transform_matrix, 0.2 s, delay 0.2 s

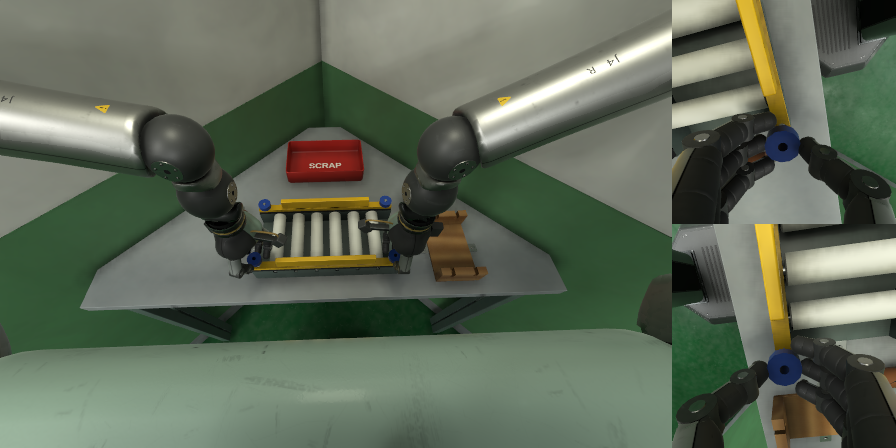R 356 -148 104, 0 0 -100, 100 -4 0, 26, tips 0 -22 145, 23 15 146, 0 22 147, -23 17 146. L 354 172 114, 0 0 -100, -95 30 0, 26, tips 0 21 145, 23 -16 146, 0 -22 147, -23 -15 146. Base. Head -2 59. Camera 123 -2 634, 51 -2 -86, -3 -100 0
right matrix: 0.044 0.999 0.004 0.356 0.999 -0.044 -0.001 -0.148 -0.001 0.004 -1.000 0.104; gripper: 0.026; thumb: 0.000 -0.022 0.145; index: 0.023 0.015 0.146; middle: 0.000 0.022 0.147; ring: -0.023 0.017 0.146
left matrix: -0.301 -0.954 -0.003 0.354 -0.954 0.301 0.005 0.172 -0.004 0.004 -1.000 0.114; gripper: 0.026; thumb: 0.000 0.021 0.145; index: 0.023 -0.016 0.146; middle: 0.000 -0.022 0.147; ring: -0.023 -0.015 0.146
base: 0.000 0.000 0.000
head: -0.034 1.027

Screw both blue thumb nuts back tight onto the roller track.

right matrix: 0.044 0.999 0.003 0.356 0.999 -0.044 -0.001 -0.148 -0.001 0.003 -1.000 0.103; gripper: 0.010; thumb: 0.000 -0.015 0.143; index: 0.023 0.012 0.145; middle: 0.000 0.013 0.144; ring: -0.023 0.015 0.145
left matrix: -0.293 -0.956 0.005 0.355 -0.956 0.293 -0.004 0.173 0.003 -0.006 -1.000 0.109; gripper: 0.010; thumb: 0.000 0.016 0.143; index: 0.023 -0.015 0.145; middle: 0.000 -0.013 0.145; ring: -0.023 -0.013 0.145
head: -0.036 1.026
